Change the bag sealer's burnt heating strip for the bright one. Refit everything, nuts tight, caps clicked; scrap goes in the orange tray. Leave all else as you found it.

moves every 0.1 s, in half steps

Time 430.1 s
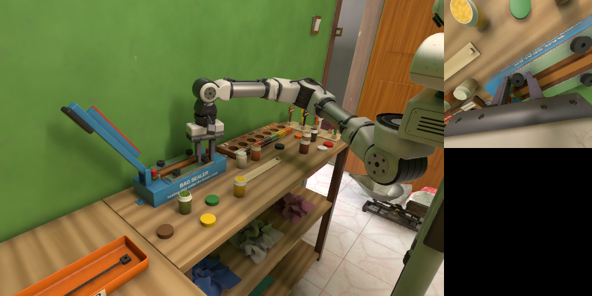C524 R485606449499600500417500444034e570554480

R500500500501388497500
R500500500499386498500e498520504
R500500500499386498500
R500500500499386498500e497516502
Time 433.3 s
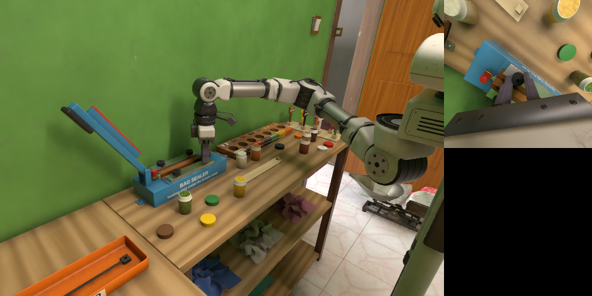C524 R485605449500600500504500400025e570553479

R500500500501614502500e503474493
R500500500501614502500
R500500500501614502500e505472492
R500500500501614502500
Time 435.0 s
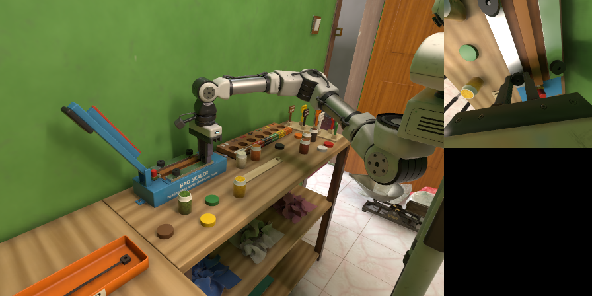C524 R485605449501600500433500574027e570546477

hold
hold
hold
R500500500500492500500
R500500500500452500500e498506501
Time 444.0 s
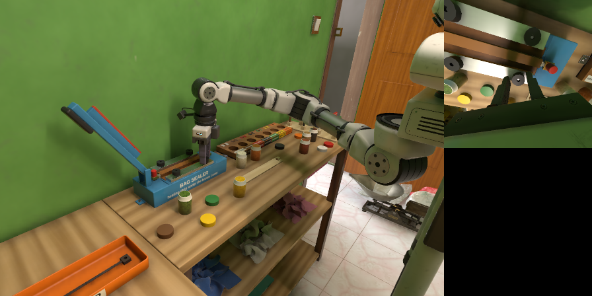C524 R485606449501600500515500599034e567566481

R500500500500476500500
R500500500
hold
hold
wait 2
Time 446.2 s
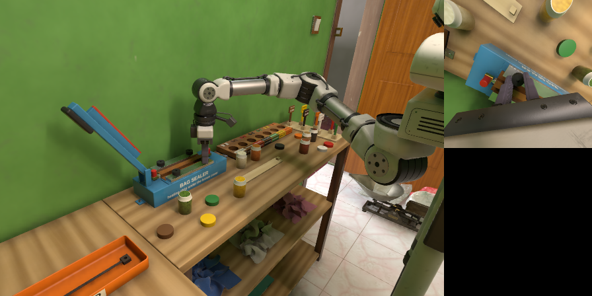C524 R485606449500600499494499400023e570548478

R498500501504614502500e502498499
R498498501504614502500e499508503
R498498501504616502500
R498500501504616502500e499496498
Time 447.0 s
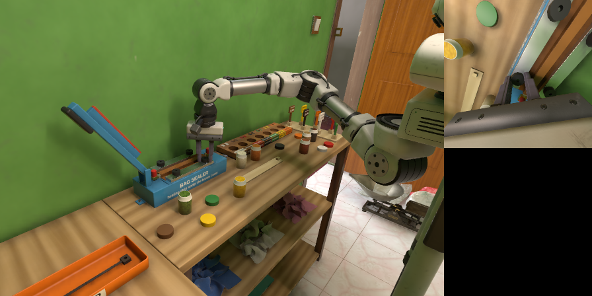C524 R485606449500600501401500513026e570547478

R500500500500544500500e500500500
hold
R500500500500504500500
hold
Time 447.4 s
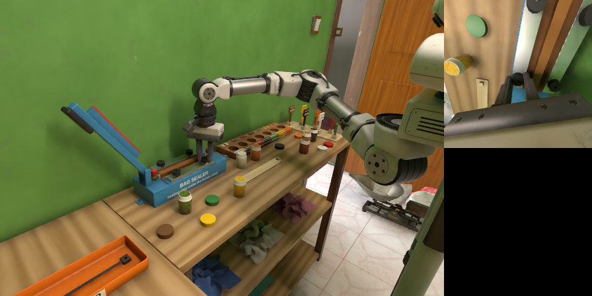C524 R485606449500600501405500532024e570547478

hold
R500500500501538502500
R500500500501572502500
R500500500498554501500
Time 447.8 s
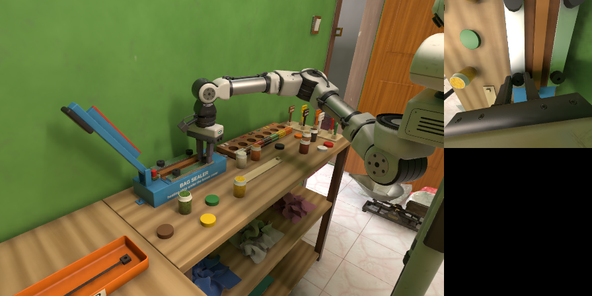C524 R485606449501600501419500558025e570546477

R500500500498524501500
hold
hold
R500500500500504500510
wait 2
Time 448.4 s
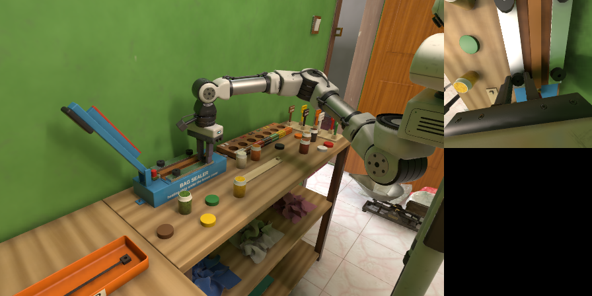C524 R485606449500600500421500562024e570546477

hold
hold
hold
R500496500
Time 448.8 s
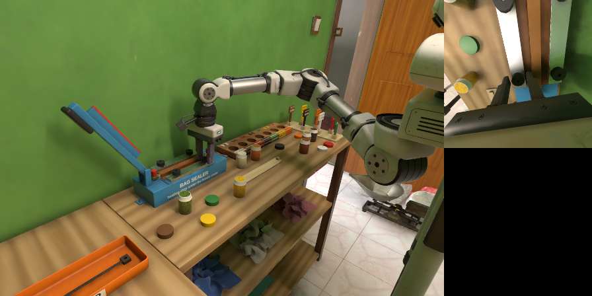C524 R485606449500600500422500563034e571546477

R500482500
R498464501502494499500e502478492
R491446508503474501500e499480491
R483438515504450502500e490508499
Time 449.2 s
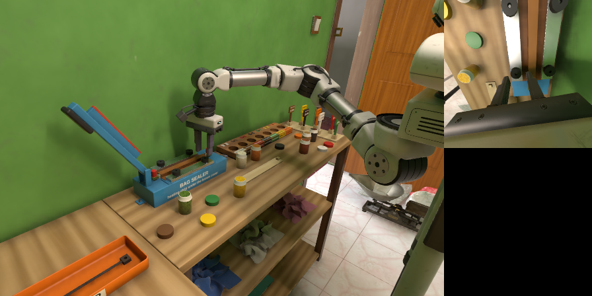C524 R484597450499600502414499551034e570543476

R473452525505426504500e483526503
R462474534508410502500e477522497
R459492536510402501500e475518494
R459506536512400500500e479520496
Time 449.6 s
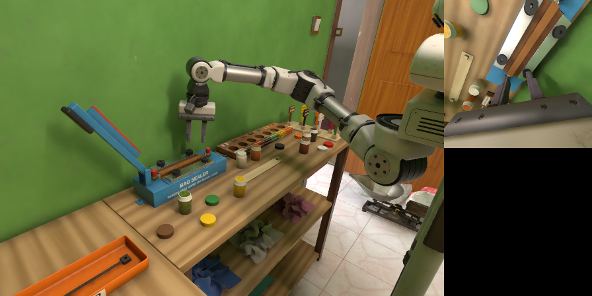C524 R476592458494600505401495486034e566548476

R464528533512406500500e482528501
R470546527511418498500e489532504
R482548517508448498500e493526504
R494542506504478500500
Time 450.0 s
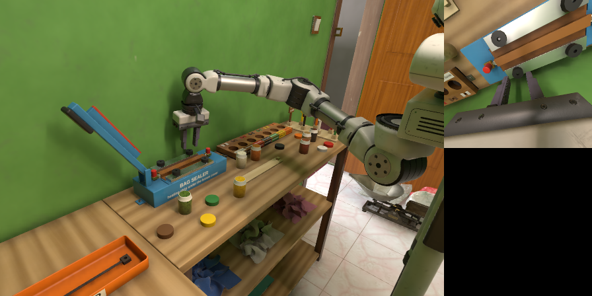C524 R471601463491599508420498440034e563554476

R498536501501494502500
R500528500500498500480
R500516500
hold
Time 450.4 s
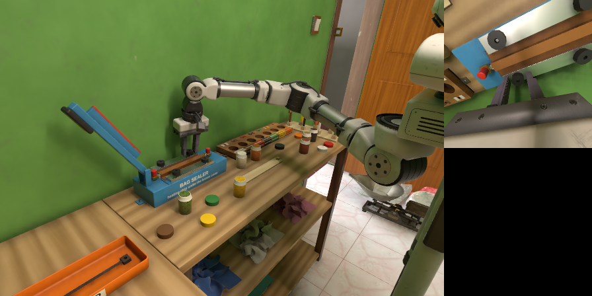C524 R471606463491599509421498439034e563557477

hold
hold
hold
hold
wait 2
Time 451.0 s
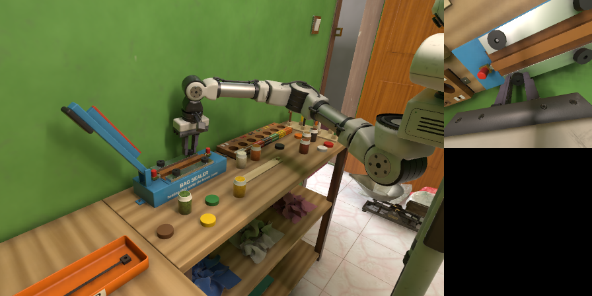C524 R471606463491599509421498439024e563557477

hold
R500500500499508503500
R500500500496548505500e502494499
R500500500492594510500
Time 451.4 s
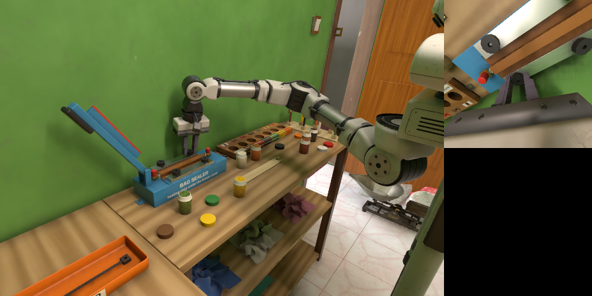C524 R471606462491599509409496459024e563556477

R500500500491614512500e502492499
R500500500489620513500
R500500500488620514500e504490500
R500500500488616514500
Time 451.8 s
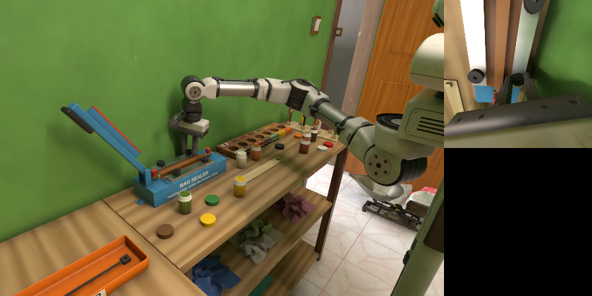C524 R471606462492599509411489544025e563555476

R501500502491598512500
R501500502495574510500e505494501
R501500502497542507500
R500500500499516503500
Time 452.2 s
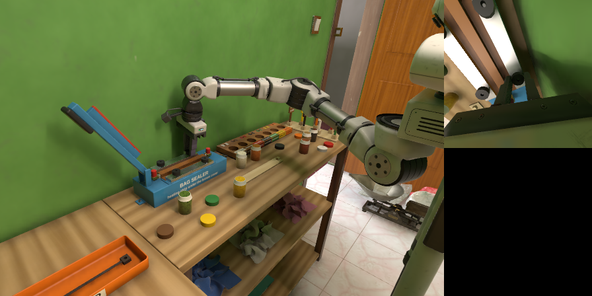C524 R471606463492599508439488578026e563553476

hold
R500500500501502502500
hold
R500500500499502503510
R499500498499502503509
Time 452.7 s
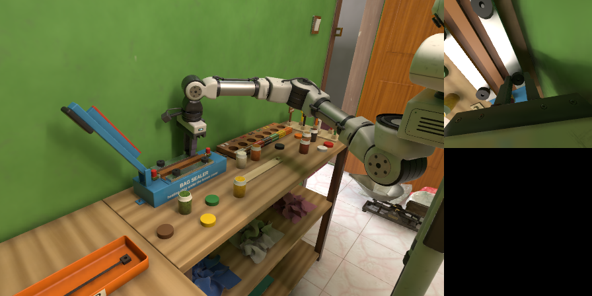C524 R471606463492599508439489579025e563554476

hold
hold
hold
hold
R501498502
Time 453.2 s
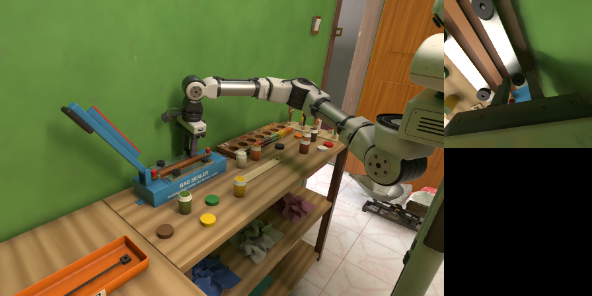C524 R471606462491599508440488579034e564554476

R501482502
R500460500
R504436500502496499500
R512420500501488497500e508462490
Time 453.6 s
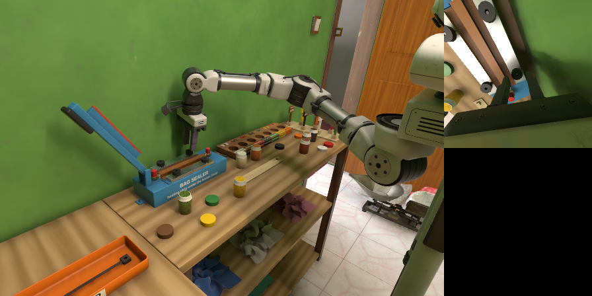C524 R471598463491599509439488578034e564550475

R533420501501468495500e524460497
R554428505500448493500e543468509
R576448506501432490500
R589464505503418489540
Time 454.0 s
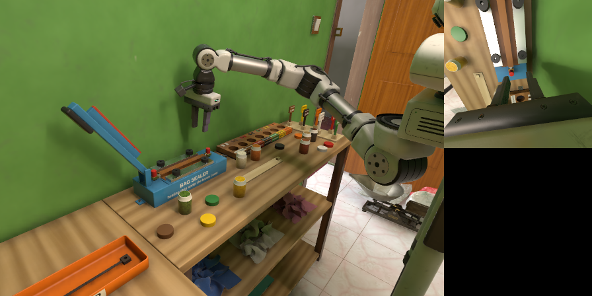C524 R482582463493600507415490552034e572544477

R594474505500412488540
R595478506497412488540e571508525
R595478506498412489540
R596476505498410489540e576500515
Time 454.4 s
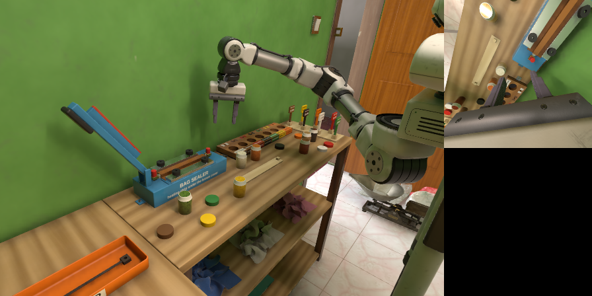C524 R503576464496600504401496488059e588546483

R595478506497412490540e580492508
R590480507498418492537e580480501
R570484504497434495500e564486499
R548488502497454495500
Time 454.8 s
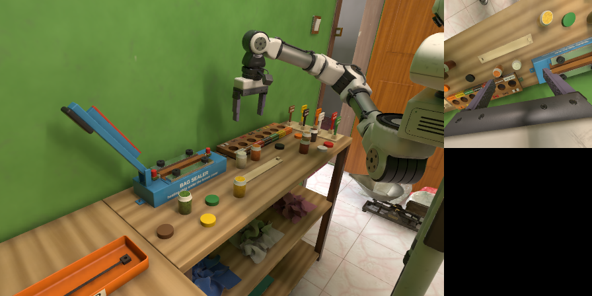C524 R522572465498600501425499434107e605543484

R522496501498476497500
R505500501
hold
R500500500
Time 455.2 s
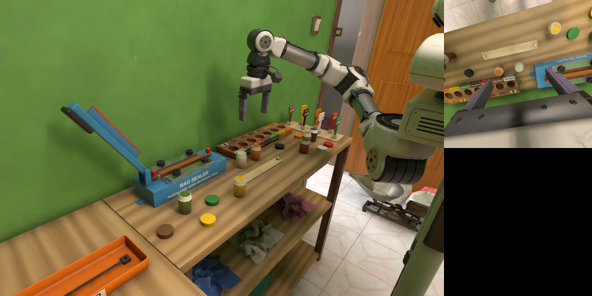C524 R525571466499600500433500426110e607544484

hold
hold
hold
hold
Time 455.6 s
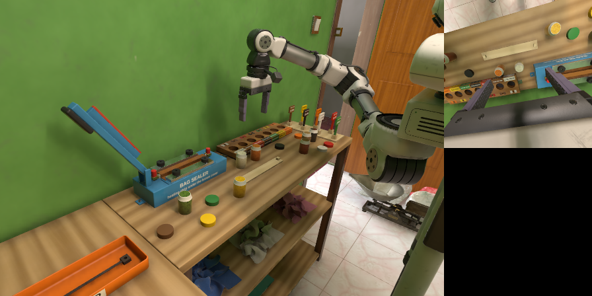C524 R525571466499600500433500426110e607544484

hold
hold
hold
hold
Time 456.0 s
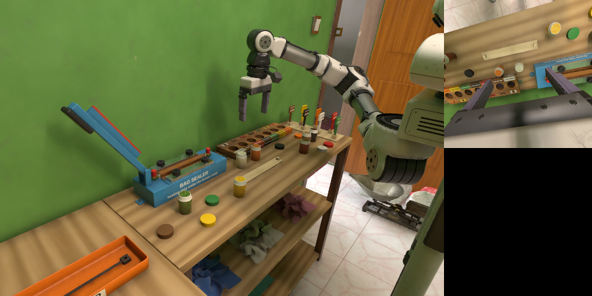C524 R525571466499600500432500426110e607544484

done
